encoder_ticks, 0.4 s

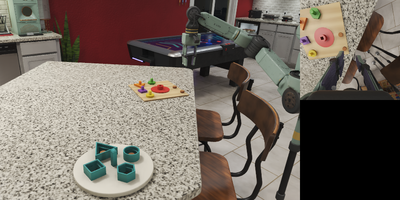R joints 81 113 -73 69 -74 113 -108, 631 -385 176, 0 0 -100, -98 -21 0, 34. Torso joints 619. Base. Camera 872 966 514, -3 -92 -38, -100 2 2
2975,3328,1221,2833,1210,3335,822,34,619,0,0,2048

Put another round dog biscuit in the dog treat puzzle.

2973,3255,1180,2932,1177,3256,888,34,619,0,0,2048
